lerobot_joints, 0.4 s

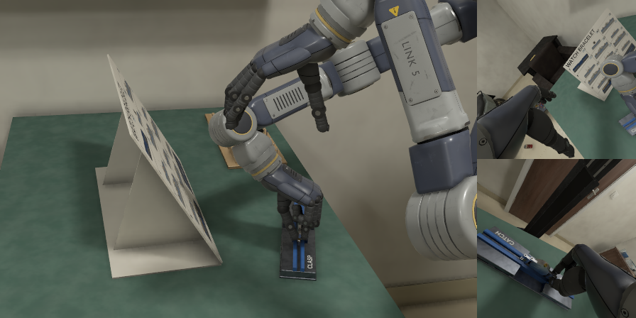R joints -25 67 -63 23 90 -106 -138, 400 118 40, -10 11 -99, -99 -5 9, 0, tips 14 36 124, 16 53 126, 6 44 67, -10 42 60, -22 41 54. L joints 60 71 -35 112 62 -115 23, 437 322 341, 0 0 -100, -100 0 0, 96, tips 15 12 123, 21 -106 124, 4 -106 125, -13 -107 122, -28 -104 102. Torso joints 589. Base. Camera 370 1132 676, 13 -89 -44, -99 -16 3
{"right_j1.pos": -24.8, "right_j2.pos": 67.2, "right_j3.pos": -63.4, "right_j4.pos": 23.1, "right_j5.pos": 90.4, "right_j6.pos": -105.8, "right_j7.pos": -137.6, "right_grip.pos": 0, "right_thumb_x.pos": 14.5, "right_thumb_y.pos": 36.2, "right_thumb_z.pos": 124.5, "right_index_x.pos": 16.3, "right_index_y.pos": 53.4, "right_index_z.pos": 126.1, "right_middle_x.pos": 6.5, "right_middle_y.pos": 43.6, "right_middle_z.pos": 67.2, "right_ring_x.pos": -9.9, "right_ring_y.pos": 41.6, "right_ring_z.pos": 59.7, "right_little_x.pos": -21.6, "right_little_y.pos": 40.8, "right_little_z.pos": 54.2, "left_j1.pos": 59.8, "left_j2.pos": 71.2, "left_j3.pos": -35.0, "left_j4.pos": 111.5, "left_j5.pos": 62.5, "left_j6.pos": -114.8, "left_j7.pos": 23.1, "left_grip.pos": 100, "left_thumb_x.pos": 15.0, "left_thumb_y.pos": 12.0, "left_thumb_z.pos": 123.1, "left_index_x.pos": 21.1, "left_index_y.pos": -105.7, "left_index_z.pos": 124.2, "left_middle_x.pos": 4.0, "left_middle_y.pos": -106.2, "left_middle_z.pos": 125.3, "left_ring_x.pos": -12.5, "left_ring_y.pos": -106.9, "left_ring_z.pos": 121.5, "left_little_x.pos": -28.1, "left_little_y.pos": -104.4, "left_little_z.pos": 102.2, "t1.pos": 589.3, "forward.pos": 0.0, "left.pos": 0.0, "turn_left.pos": 0.0}

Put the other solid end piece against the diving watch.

{"right_j1.pos": -24.9, "right_j2.pos": 67.2, "right_j3.pos": -63.4, "right_j4.pos": 23.0, "right_j5.pos": 90.4, "right_j6.pos": -105.8, "right_j7.pos": -137.6, "right_grip.pos": 6, "right_thumb_x.pos": 14.8, "right_thumb_y.pos": 29.3, "right_thumb_z.pos": 124.6, "right_index_x.pos": 15.1, "right_index_y.pos": 62.7, "right_index_z.pos": 125.8, "right_middle_x.pos": 6.5, "right_middle_y.pos": 43.6, "right_middle_z.pos": 68.8, "right_ring_x.pos": -10.0, "right_ring_y.pos": 41.7, "right_ring_z.pos": 60.6, "right_little_x.pos": -21.5, "right_little_y.pos": 40.3, "right_little_z.pos": 55.3, "left_j1.pos": 59.8, "left_j2.pos": 71.2, "left_j3.pos": -35.0, "left_j4.pos": 111.5, "left_j5.pos": 62.5, "left_j6.pos": -114.8, "left_j7.pos": 23.1, "left_grip.pos": 100, "left_thumb_x.pos": 15.0, "left_thumb_y.pos": 12.0, "left_thumb_z.pos": 123.1, "left_index_x.pos": 21.1, "left_index_y.pos": -105.7, "left_index_z.pos": 124.2, "left_middle_x.pos": 4.0, "left_middle_y.pos": -106.2, "left_middle_z.pos": 125.3, "left_ring_x.pos": -12.6, "left_ring_y.pos": -106.9, "left_ring_z.pos": 121.5, "left_little_x.pos": -28.2, "left_little_y.pos": -104.4, "left_little_z.pos": 102.2, "t1.pos": 589.2, "forward.pos": 0.1, "left.pos": 0.0, "turn_left.pos": 0.0}
